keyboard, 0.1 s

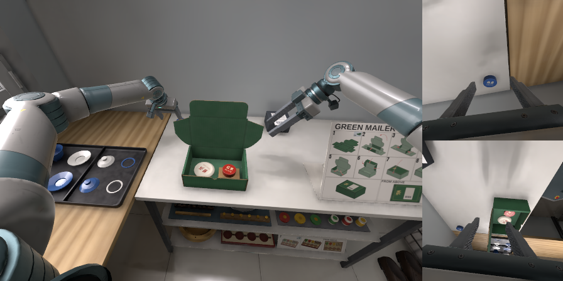R 235 414 551, -59 80 10, -17 0 -99, 69. L -209 521 772, 7 86 50, -99 0 14, 89. Base. Head 20 41. Camera 629, 0 66 75, 100 0 0

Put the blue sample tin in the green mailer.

L> d5 f8 w22 i1 q1
